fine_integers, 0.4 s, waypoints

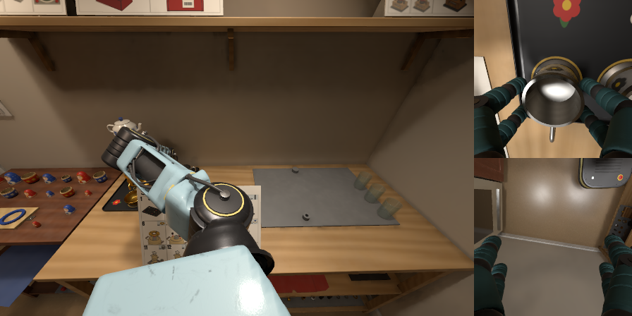R 329 -478 1209, 0 0 -100, 0 100 0, 112, tips 19 -66 131, 19 66 131, -19 66 131, -19 -66 131. L -120 668 853, -2 -11 -99, 19 98 -11, 59, tips 19 38 131, 19 -37 131, -19 -36 131, -19 37 131. Base. Head 78 36. Camera 68 86 1458, 17 79 -59, 98 -21 0
32887,-47759,120866,-17,-31411,-12,11170,1856,-6586,13115,1857,6571,13121,-1857,6571,13121,-1857,-6571,13121,-12006,66765,85345,-3002,-31145,1734,5873,1858,3789,13093,1857,-3704,13082,-1857,-3614,13082,-1857,3674,13090,0,0,0,13622,6254

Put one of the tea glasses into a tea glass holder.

32886,-47759,120871,-17,-31416,-13,11170,1856,-6583,13117,1857,6567,13123,-1857,6567,13123,-1857,-6567,13123,-12035,66801,85351,-3004,-31143,1734,7199,1858,4489,13093,1857,-4404,13082,-1857,-4415,13082,-1857,4474,13090,20,-6,2,13614,6254
